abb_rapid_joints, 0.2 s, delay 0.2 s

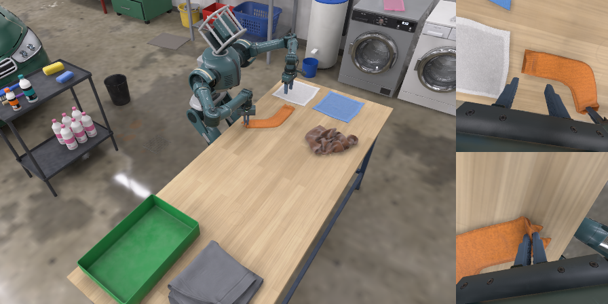R joints 87 44 -96 134 -97 86 -32, 304 -130 17, 0 0 -100, -85 -53 0, 6. L joints 104 39 -91 104 103 -95 64, 437 147 150, 0 0 -100, -2 -100 0, 50. Torso joints 288. Base. Camera 1217 -1493 1350, -45 57 -69, 81 58 -4
T_ROB_R: MoveAbsJ [86.8,43.6,-95.5,133.8,-96.7,86.1,-31.8], vmax, fine, tool0;
T_ROB_R: g_MoveTo 5.5;
T_ROB_L: MoveAbsJ [104.4,39.5,-90.8,104.3,102.8,-95.0,64.5], vmax, fine, tool0;
T_ROB_L: g_MoveTo 50.4;
Set_torso [288.0];
Set_base [0.0,0.0,0.0];

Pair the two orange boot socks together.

T_ROB_R: MoveAbsJ [88.1,38.5,-94.5,125.6,-87.4,91.2,-35.1], vmax, fine, tool0;
T_ROB_R: g_MoveTo 0.5;
Set_base [0.0,-0.1,0.0];
